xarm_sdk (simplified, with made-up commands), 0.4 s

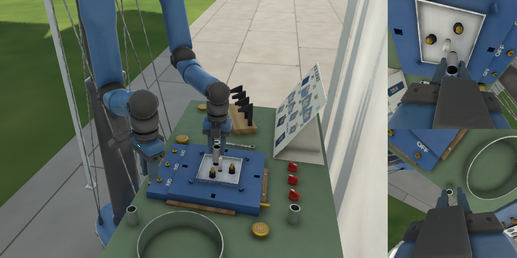R 320 -395 180, 0 0 -100, 89 -45 0, 24. L 419 -110 105, 0 0 -100, -99 -17 0, 31. Base. Camera 736 -1004 768, -35 78 -52, 91 40 -1
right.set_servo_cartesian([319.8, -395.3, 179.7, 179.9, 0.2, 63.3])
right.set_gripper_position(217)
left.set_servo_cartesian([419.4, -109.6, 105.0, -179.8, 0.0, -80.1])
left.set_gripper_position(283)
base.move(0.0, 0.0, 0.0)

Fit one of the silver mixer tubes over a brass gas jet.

right.set_servo_cartesian([319.6, -395.3, 179.7, 179.9, 0.1, 63.3])
left.set_servo_cartesian([419.1, -110.1, 91.6, -179.7, 0.0, -80.1])
left.set_gripper_position(168)
base.move(0.1, 0.0, 0.0)
